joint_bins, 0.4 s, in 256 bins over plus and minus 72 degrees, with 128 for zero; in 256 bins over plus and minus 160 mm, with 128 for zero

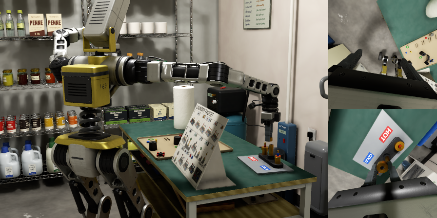R joints 85 87 -106 58 -78 72 -120, 307 -679 127, 1 0 -100, 100 -3 1, 30. L joints 125 38 -113 71 -64 99 -149, 511 264 410, 0 0 -100, 2 -100 0, 110. Torso joints 390. Base. Camera -1358 -988 581, 88 43 -19, 44 -90 -2

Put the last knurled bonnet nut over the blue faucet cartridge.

113 119 124 99 150 122 70 0 128 128 128 128 128 128 128 255 128 128 128 128
